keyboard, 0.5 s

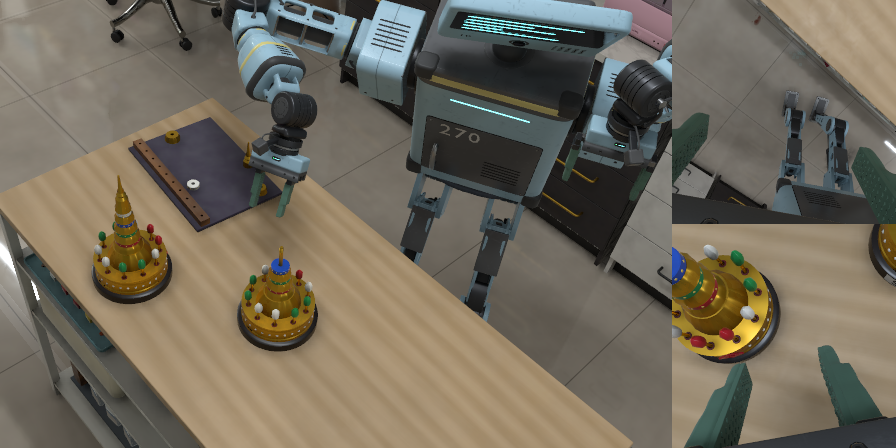R -39 1168 1160, -21 86 -47, -91 1 41, 52. L 560 928 1033, 0 100 0, -94 0 34, 110. Base. Camera 1356, 6 72 69, 100 -9 0

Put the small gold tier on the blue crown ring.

R> a26 f20 w71 q1
